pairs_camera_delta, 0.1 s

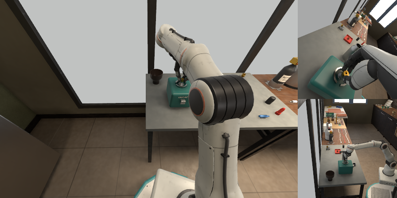R 215 -135 745, 1 70 72, 100 -5 4, 11, tips 15 49 175, 34 80 178, 9 84 178, -15 61 79, -31 60 73. Base. Camera 633, 0 -70 -72

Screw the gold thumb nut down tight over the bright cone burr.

position x=+1 y=-1 z=-1 rotation rx=-0.2 ry=+0.3 rz=+0.3 grip=-11 thumb thumb_x=+0 thumb_y=-1 thumb_z=+0 index index_x=+1 index_y=+0 index_z=+0 middle middle_x=+1 middle_y=+0 middle_z=+0 ring ring_x=+0 ring_y=+0 ring_z=+0 little little_x=+1 little_y=+0 little_z=+0 | base forward=+0 left=+0 turn_left=+0.0
